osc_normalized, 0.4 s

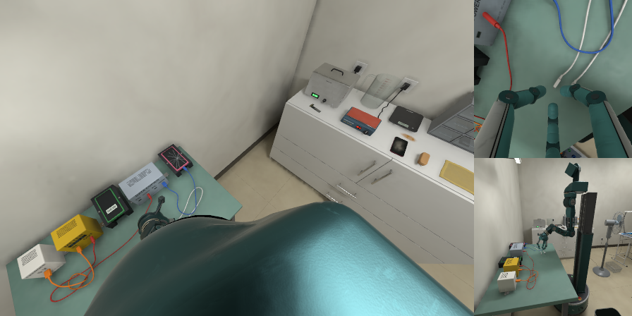R 370 132 80, 20 6 -98, -94 -27 -21, 28, tips 0 -22 153, 19 11 152, -19 11 152. Base. Head -38 57. Camera 85 -43 787, 43 -33 -84, -61 -79 0

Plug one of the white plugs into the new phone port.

[-0.001, 0.000, -0.016, 0.000, 0.000, 0.000, 0.62, 0.000, 0.000, 0.000, 0.000, 0.000, 0.000, 0.000, 0.000, 0.000, 0.000, 0.000, 0.000, 0.000, 0.000]
